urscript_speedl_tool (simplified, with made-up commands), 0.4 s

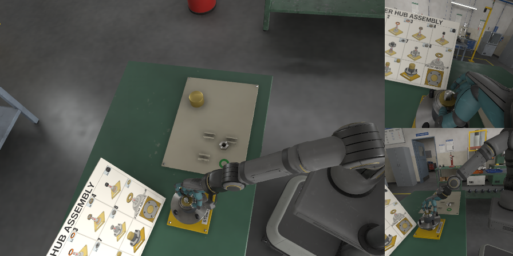R -155 959 251, -34 84 -43, -79 0 62, 29, tips 13 11 90, 13 68 91, 5 37 60. Base. Camera 1059, -12 88 47, 99 14 0

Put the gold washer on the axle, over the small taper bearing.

speedl(in_tool([0.000, 0.000, 0.000, 0.00, 0.00, 0.00]), a=5)
rq_move(201)
set_thumb([0.004, 0.024, 0.000])
set_index([0.003, -0.026, 0.000])
set_middle([0.000, 0.000, 0.002])
set_base([0.000, 0.000, 0.000])
